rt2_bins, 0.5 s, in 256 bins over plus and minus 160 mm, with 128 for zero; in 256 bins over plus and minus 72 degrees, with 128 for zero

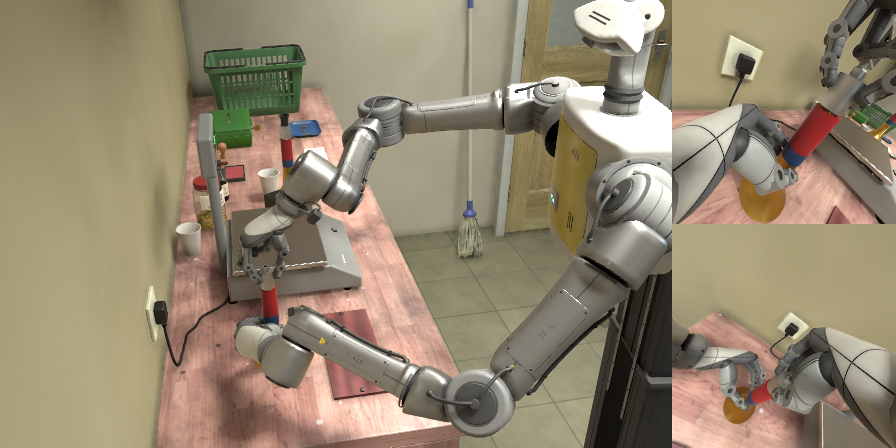R 717 27 221, -2 -2 -100, 99 13 -2, 21, tips 16 33 134, 26 67 135, 7 72 135, -11 44 63. L 724 28 89, -20 -86 -46, -97 23 0, 24, tips 14 -25 134, 25 -64 136, 7 -66 135, -11 -64 131. Base. Camera 526 1115 941, 4 -87 -49, -100 -2 -4

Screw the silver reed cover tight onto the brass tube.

0 128 129 128 128 125 63 240 127 128 128 128 128 128 128 128 128 128 129 127 128 129 128 128 128 128 234 128 128 128 128 128 128 128 128 128 128 128 128 128 128 128
